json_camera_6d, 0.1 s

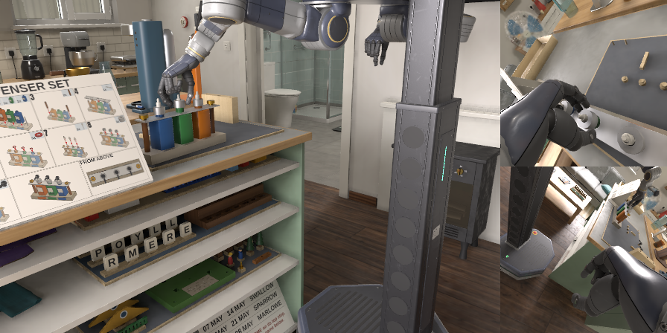R 511 -415 1674, 3 95 31, -67 25 -70, 18, tips 15 24 124, 15 70 126, 7 43 74, -10 40 66, -21 39 59. L -210 -194 1246, 3 95 31, 99 -8 13, 37, tips 15 -21 124, 24 -72 125, 6 -73 125, -10 -41 66, -21 -39 60. Base. Camera 1247, -3 -95 -32
{"right": {"position": [0.511, -0.415, 1.674], "rotation": [0.740, 0.188, -0.646, -0.672, 0.254, -0.696], "gripper": 0.018, "thumb": [0.015, 0.024, 0.124], "index": [0.015, 0.070, 0.126], "middle": [0.007, 0.043, 0.074], "ring": [-0.010, 0.040, 0.066], "little": [-0.021, 0.039, 0.059]}, "left": {"position": [-0.210, -0.194, 1.246], "rotation": [-0.149, -0.306, 0.940, 0.988, -0.078, 0.131], "gripper": 0.037, "thumb": [0.015, -0.021, 0.124], "index": [0.024, -0.072, 0.125], "middle": [0.006, -0.073, 0.125], "ring": [-0.010, -0.041, 0.066], "little": [-0.021, -0.039, 0.060]}, "base": [0.000, 0.000, 0.000]}

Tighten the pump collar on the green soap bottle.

{"right": {"position": [0.510, -0.415, 1.674], "rotation": [0.740, 0.188, -0.646, -0.672, 0.253, -0.696], "gripper": 0.018, "thumb": [0.015, 0.024, 0.124], "index": [0.015, 0.071, 0.126], "middle": [0.007, 0.043, 0.075], "ring": [-0.010, 0.040, 0.066], "little": [-0.021, 0.039, 0.059]}, "left": {"position": [-0.211, -0.193, 1.247], "rotation": [-0.318, -0.286, 0.904, 0.947, -0.130, 0.292], "gripper": 0.036, "thumb": [0.015, -0.022, 0.124], "index": [0.024, -0.072, 0.125], "middle": [0.006, -0.072, 0.125], "ring": [-0.010, -0.041, 0.066], "little": [-0.021, -0.039, 0.060]}, "base": [0.000, 0.000, 0.000]}
